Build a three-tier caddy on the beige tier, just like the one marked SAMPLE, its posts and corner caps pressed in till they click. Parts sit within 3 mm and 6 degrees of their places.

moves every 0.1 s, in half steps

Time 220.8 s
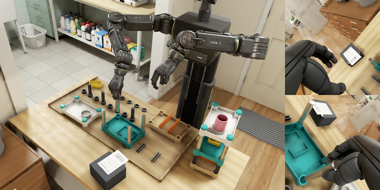C537 R476690504500600500464500407011t513526605i521549606m506551605r491536547l482535543e467627597 L522637458500600500578500563040t513487604i520435605m505434606r491466556l482467550e617600478

R502456501e502476501
R501470503
hold
hold
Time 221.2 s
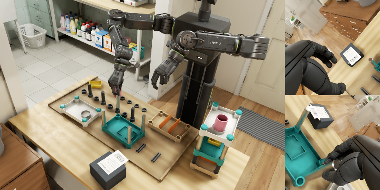C537 R476684504500600500464500407011t513526605i521549606m506551605r491536547l482535543e467624598 L522637458500600500578500563040t513487604i520435605m505434606r491466556l482467550e617601478

hold
hold
hold
R504522501
R506544502
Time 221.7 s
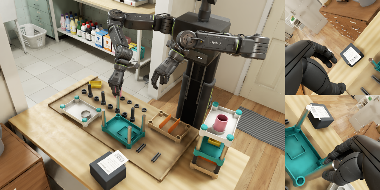C537 R476686504500600500464500407011t513526605i521549606m506551605r491536547l482535543e467625598 L522637458500600500578500563040t513487604i520435605m505434606r491466556l482467550e617601478

R506560502
R503560503
R501548503
R501534503
